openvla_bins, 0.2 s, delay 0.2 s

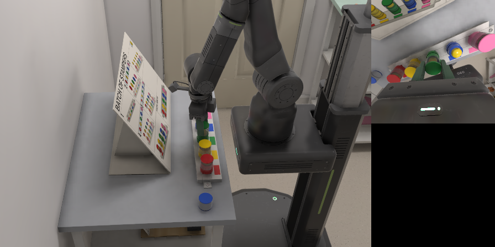R 55 12 1409, 8 77 64, 28 -63 72, 39. Base. Camera 1013, 0 -75 -66

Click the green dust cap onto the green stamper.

128 129 129 128 164 159 1 128 128 128
